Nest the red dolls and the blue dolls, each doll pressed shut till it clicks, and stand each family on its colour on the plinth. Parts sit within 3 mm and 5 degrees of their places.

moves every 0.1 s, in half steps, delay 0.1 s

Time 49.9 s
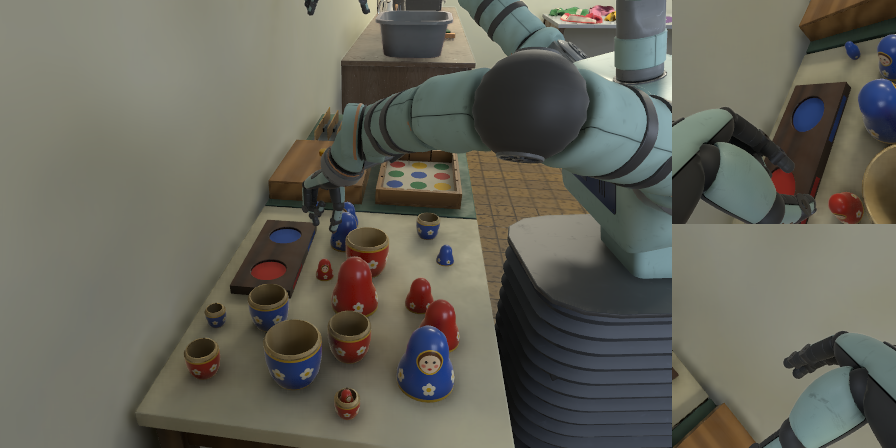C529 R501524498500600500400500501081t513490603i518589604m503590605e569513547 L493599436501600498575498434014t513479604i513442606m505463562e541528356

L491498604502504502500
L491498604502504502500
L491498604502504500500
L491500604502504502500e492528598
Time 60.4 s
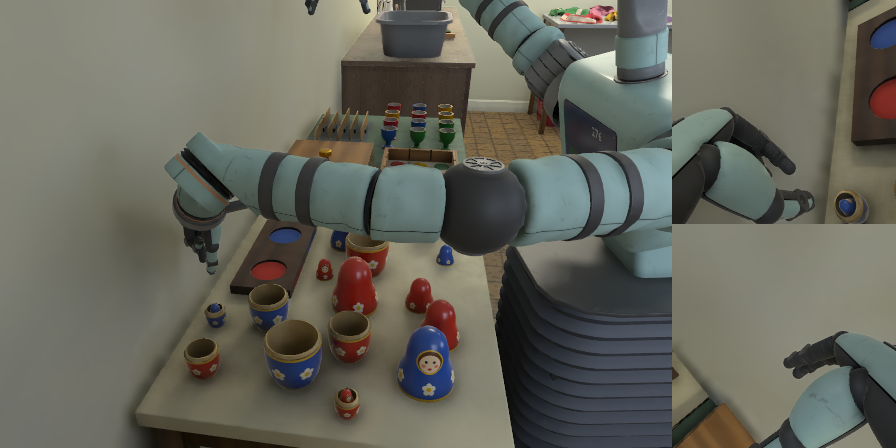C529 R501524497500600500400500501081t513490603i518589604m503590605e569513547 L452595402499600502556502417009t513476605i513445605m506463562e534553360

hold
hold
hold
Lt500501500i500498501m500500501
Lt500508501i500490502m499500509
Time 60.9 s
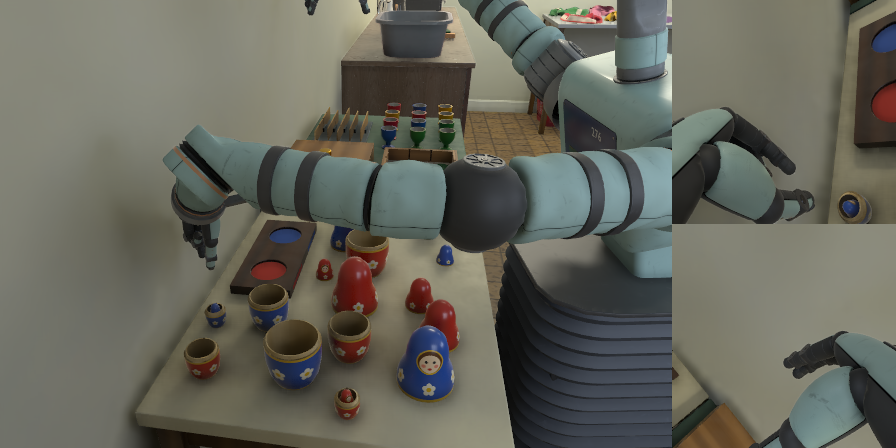C529 R501524497500600500400500501081t513490603i518589604m503590605e569513547 L452595402499600502556502417010t513476605i513445605m506463562e534553360

Lt500520501i501479501m498489528
Lt500529499i504473499m498468539
Lt500527497i506477497m499451532
Li505485497m501461516
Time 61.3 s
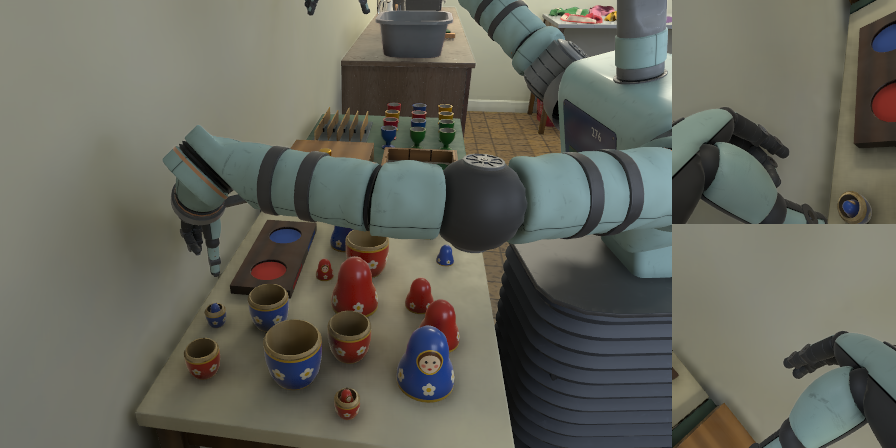C529 R501524497500600500400500501081t513490603i518589604m503590605e569513547 L452595402499600502556502417062t513502605i516417606m503437602e534553360

Li504493498m502477503
Lm502489500
hold
hold
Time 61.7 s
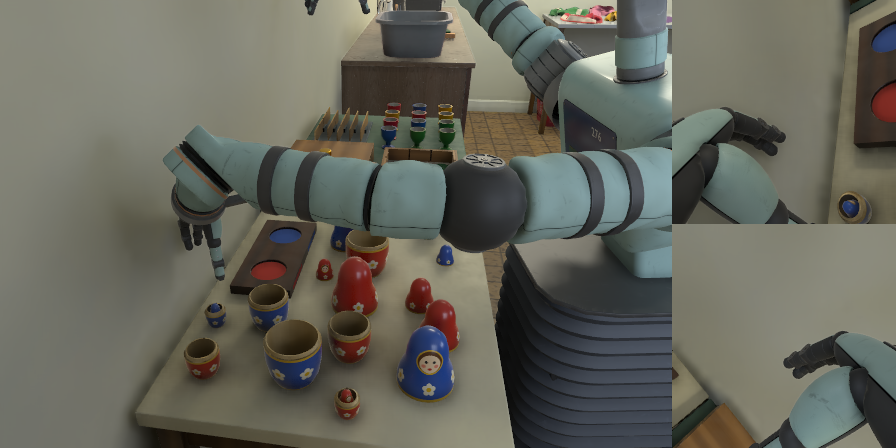C529 R501524497500600500400500501081t513490603i518589604m503590605e569513547 L452595402499600502556502417081t513510603i520411604m505412605e534553360

hold
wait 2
L515500510t500495501i500505501m500501500
L530506520t500488502i500511502m500507500
L547510530t500483501i500515501m500512500
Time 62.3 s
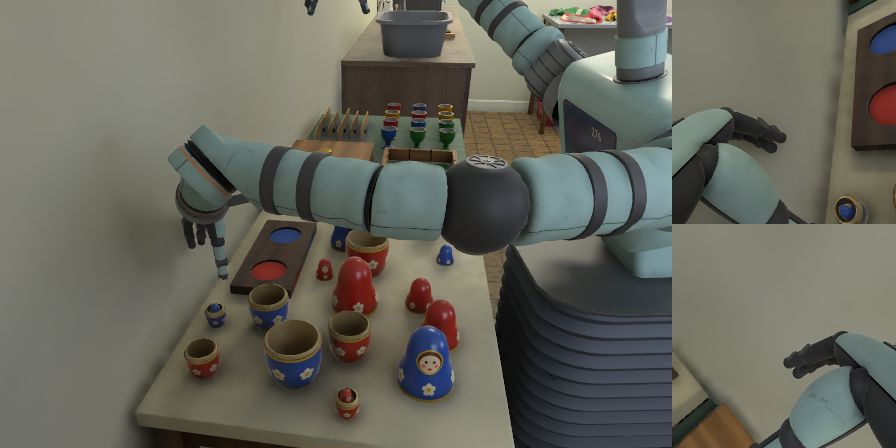C529 R501524497500600500400500501081t513490603i518589604m503590605e569513547 L455596404499600501556502417079t513506604i520416605m506412605e535553356

L560514540500500500500t500486501i500512500m500512500
L569518547t500489500i500510500m500512500e514488469
L574518551500500498500t500493500i500511500m500512500e511482479
L576520554t500492500i500510500m500512500
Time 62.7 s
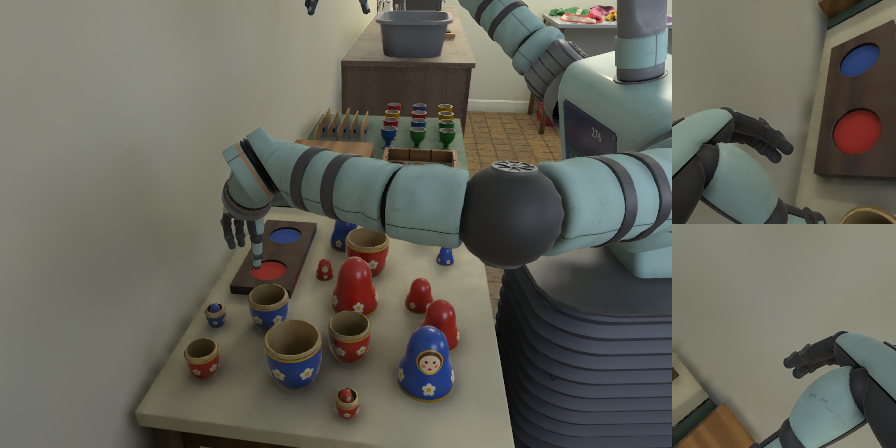C529 R501524497500600500400500501081t513490603i518589604m503590605e569513547 L467600413499600501557502418051t513492605i520429606m505426605e538551350

L576520556498500498500i500504500m500505500
L574522553i500503500m500505500
L572522551i500503499m500502499
L563522544t501490498i499507499m500507498
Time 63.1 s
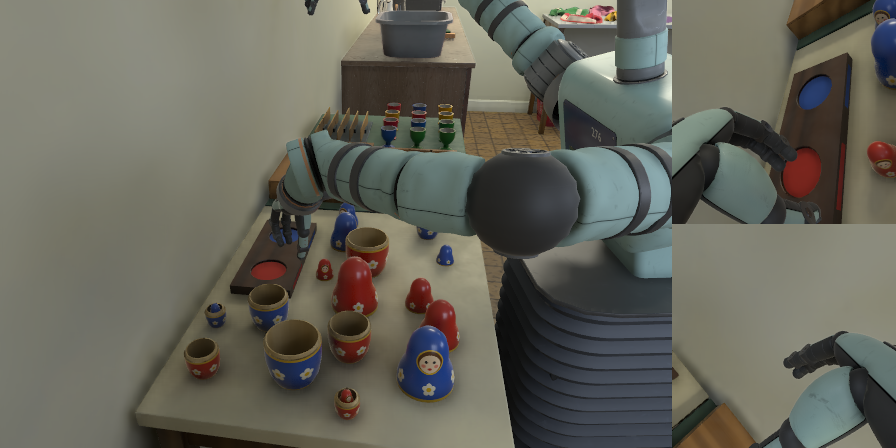C529 R501524497500600500400500501081t513490603i518589604m503590605e569513547 L483605425499600500557500418037t513485605i520436606m505435605e539547348

L550520534t500497500i500502500m500502500
L535516524t500501500i500498501
L522514515i500497500m500498501
L513508506i500498500
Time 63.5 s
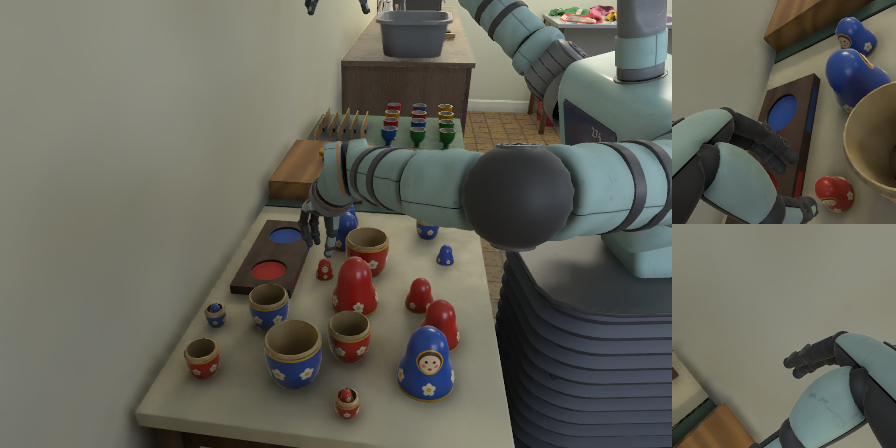C529 R501524497500600500400500501081t513490603i518589604m503590605e569513547 L492610432500600500557500418031t513482604i520438606m505438605e539546349

L506504501
hold
hold
hold
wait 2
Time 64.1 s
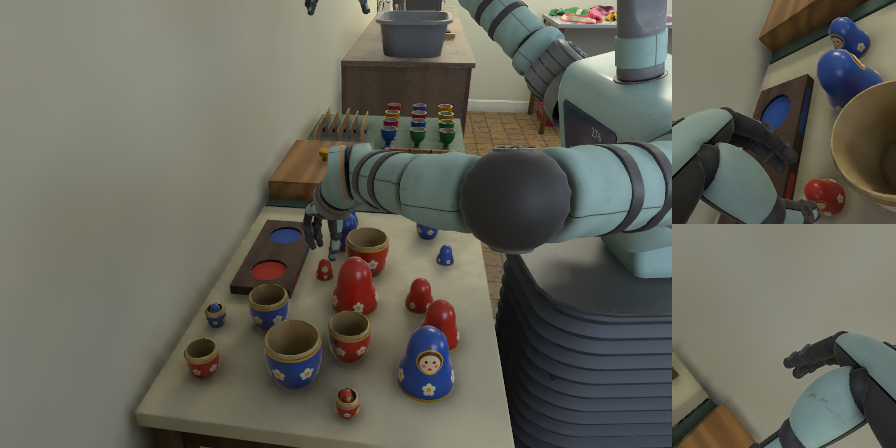C529 R501524497500600500400500501081t513490603i518589604m503590605e569513547 L493611432500600500557500418034t513484605i520437605m505437605e538547349

hold
L500498500
hold
L502496498
hold
L504500499
L504518499
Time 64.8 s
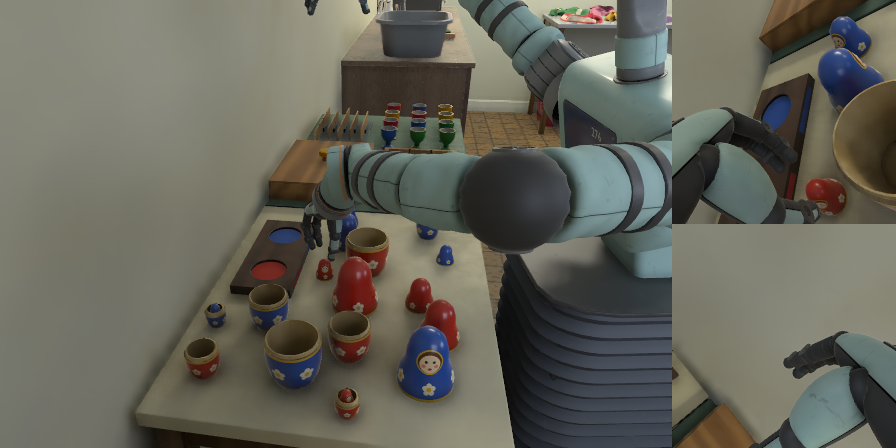C529 R501524497500600500400500501081t513490603i518589604m503590605e569513547 L493611432500600500557500418034t513484605i520437605m505437605e538547349

L506534499
L504532499
L502520498
L502510498e497500506
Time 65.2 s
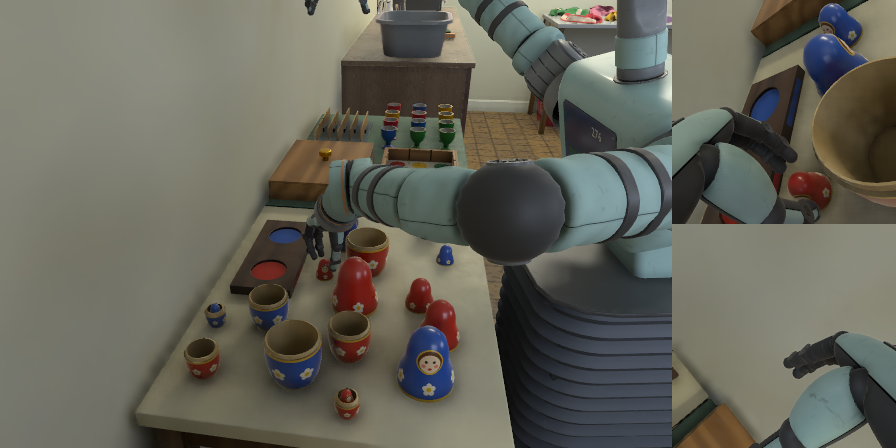C529 R501524497500600500400500501081t513490603i518589604m503590605e569513547 L493617432500600500557500418034t513484605i520437605m505437605e538551350

Le497498508
hold
hold
Lt500497500i500503500m500503500
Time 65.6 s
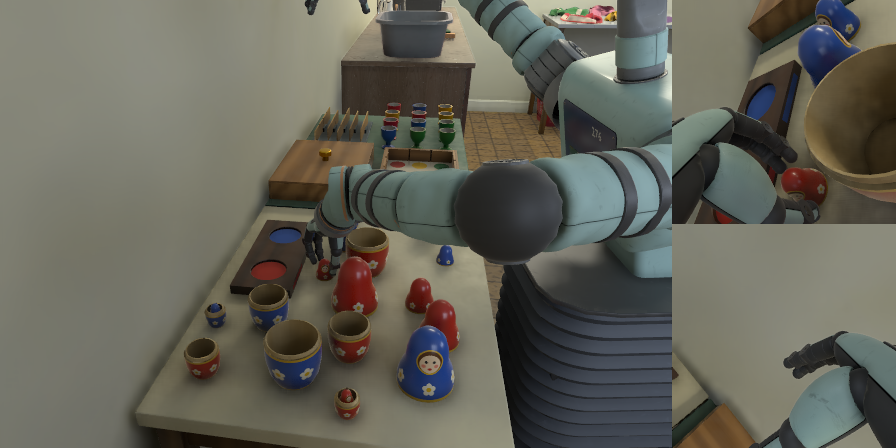C529 R501524497500600500400500501081t513490603i518589604m503590605e569513547 L493618432500600500557500418034t513484605i520437605m505437605e538550350

Lt500494500i500505500m500505500
Li500505500m500505500
Lt500495500i500505500m500505500
Lt500496500i500505500m500505500
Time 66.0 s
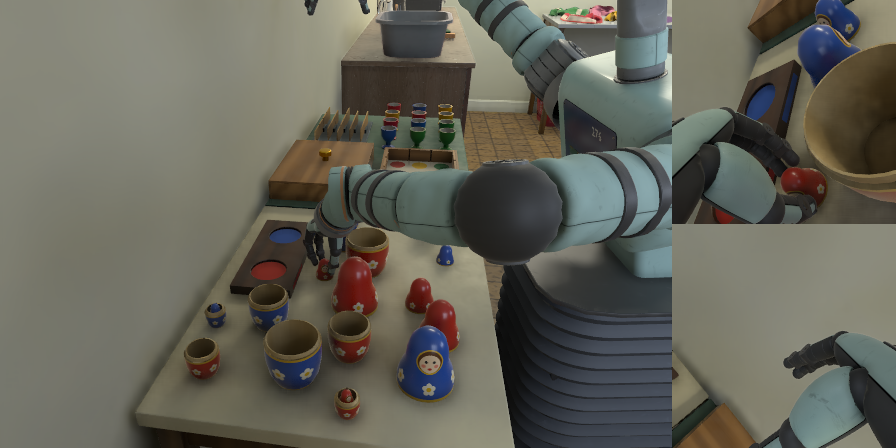C529 R501524497500600500400500501081t513490603i518589604m503590605e569513547 L493619432500600500557500418025t513479605i520442605m505442605e538550350

Lt500496500i500505500m500505500
Lt500496500i500505500m500505500
Lt500501500m500505500
Lt500496499i500502499m500502499
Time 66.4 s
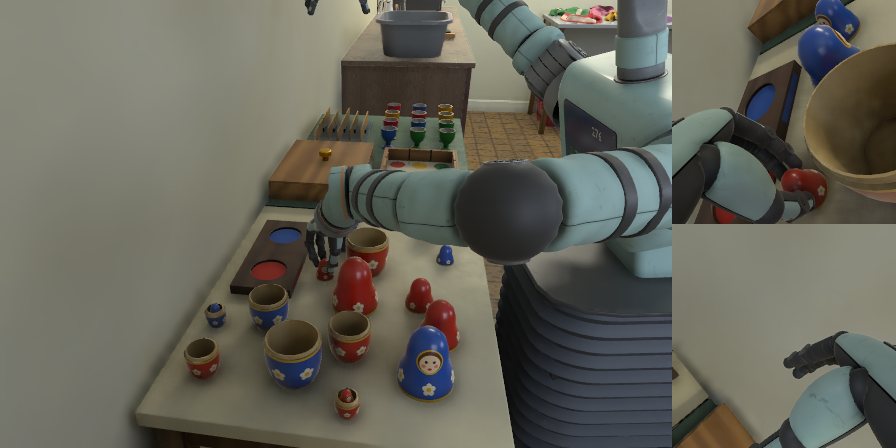C529 R501524497500600500400500501081t513490603i518589604m503590605e569513547 L493618432500600500557500418018t513477605i520447606m505447606e538550350

Lt501491497i499503498m500502498
L504494500t501486496i499504498m500503498
L504478500t501488497
L502460498m500505498
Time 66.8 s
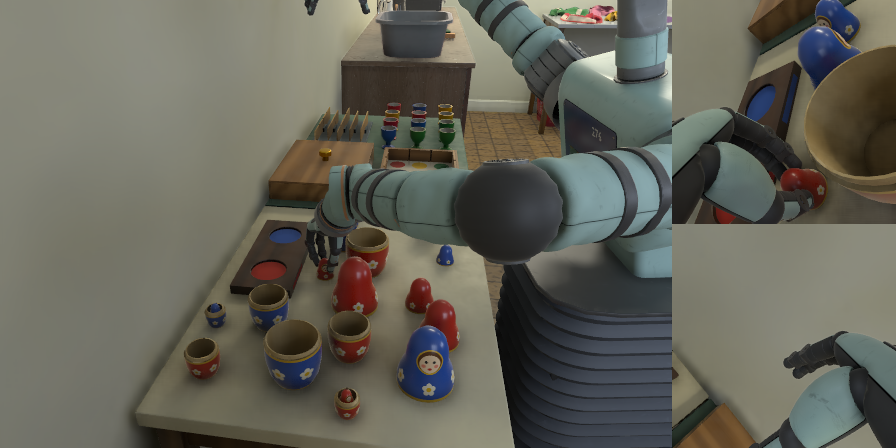C529 R501524497500600500400500501081t513490603i518589604m503590605e569513547 L493617432500600500557500418016t513475604i520447605m506447605e538549350

L502438496498498500500
L503420492498496500500
L505414472500494500500
L509420447500494500500
